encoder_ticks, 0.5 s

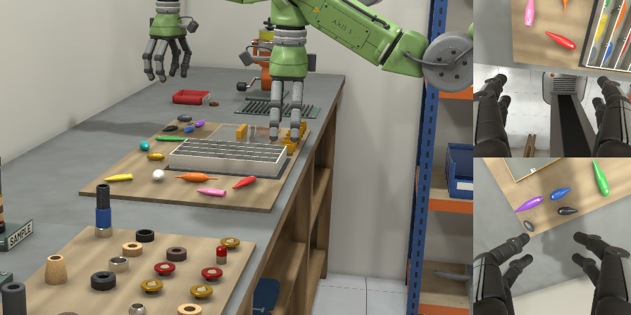R joints 14 54 24 21 137 123 62, 677 -352 942, 0 0 -100, 48 88 0, 63, tips 18 -40 146, 18 39 147, -18 39 147, -18 -39 146. L joints -12 -53 93 78 106 164 -152, 364 135 937, 0 0 -100, 0 -100 0, 126, tips 18 74 147, 18 -74 147, -18 -74 147, -18 74 147. Torso joints 697. Base. Camera 320 1562 1262, 9 -96 -26, -99 -10 3
2213,2658,2325,2289,3610,3445,2748,63,18,-40,146,18,39,147,-18,39,147,-18,-39,146,1907,1444,3109,2937,3254,3911,323,126,18,74,147,18,-74,147,-18,-74,147,-18,74,147,697,0,0,2048

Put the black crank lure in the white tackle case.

2197,2608,2327,2331,3627,3418,2780,63,18,-40,146,18,40,147,-18,40,147,-18,-40,146,1907,1444,3109,2936,3254,3911,323,126,18,74,147,18,-74,147,-18,-74,147,-18,74,147,697,0,0,2048
